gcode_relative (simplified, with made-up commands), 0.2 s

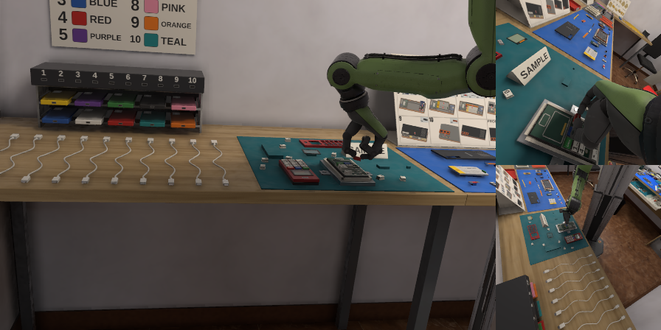R 240 -300 38, 18 5 -98, -85 -49 -18, 4, tips 18 33 107, 19 59 109, 7 44 64, -10 43 58. Base. Camera 32 787 355, 39 -87 -31, -90 -43 7

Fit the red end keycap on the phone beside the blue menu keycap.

G91 G1 X2.0 Y1.3 Z-0.6 A0.5 B0.2 C0.1 S0.5
